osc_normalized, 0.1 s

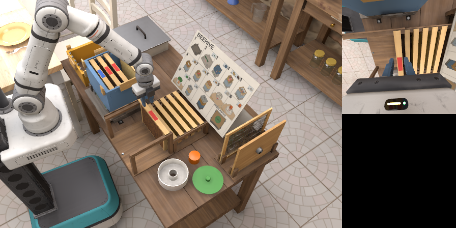R 503 -116 228, 1 0 -100, 99 14 1, 28. Base. Camera 226 -966 1288, 25 56 -79, 91 -42 0

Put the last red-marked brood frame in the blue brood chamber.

[0.010, -0.043, -0.042, -0.007, 0.004, 0.000, 0.49, 0.000, 0.000, 0.000]
